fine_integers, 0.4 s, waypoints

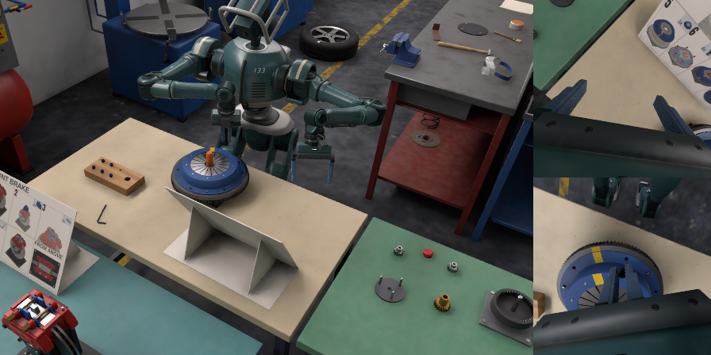R 302 7 146, 0 0 -100, -43 90 0, 12. L 476 415 218, 39 17 -91, 40 -92 0, 110. Base. Camera 1747 732 1277, -72 -27 -63, -39 92 5
30204,744,14638,-6888,30627,18,1200,47648,41485,21789,-29240,-6042,-6437,11000,0,0,0

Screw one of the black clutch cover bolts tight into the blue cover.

29589,1574,12550,-7422,30502,19,48,47673,41433,21772,-29246,-6036,-6440,11000,3,-15,-3
